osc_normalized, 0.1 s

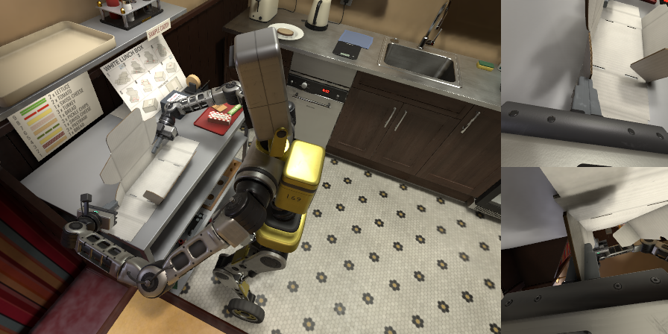R 547 -81 49, 1 93 -37, -100 1 0, 2. L 538 203 43, 13 -85 -51, -99 -11 -6, 0. Base. Camera -33 612 938, 14 -64 -75, -95 -30 9

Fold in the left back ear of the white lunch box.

[0.000, 0.000, 0.000, 0.000, 0.000, 0.000, 1.00, -0.083, -0.079, 0.001, 0.012, -0.038, 0.059, 1.00, 0.000, 0.000, 0.000]
